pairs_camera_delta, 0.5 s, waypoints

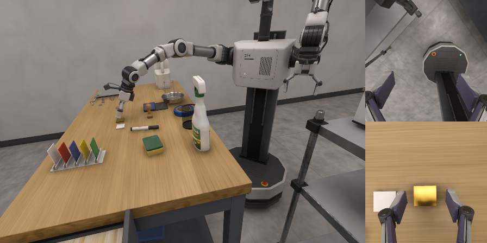R -339 -43 984, -38 87 32, -22 -42 88, 64. L 495 -120 781, 7 89 45, -83 -20 52, 96. Camera 1339, -7 -89 -45

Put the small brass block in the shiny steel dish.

R: position x=-7 y=+24 z=+8 rotation rx=+0.2 ry=+0.0 rz=+0.0 | L: position x=+0 y=+0 z=+0 rotation rx=+0.0 ry=+0.0 rz=+0.1
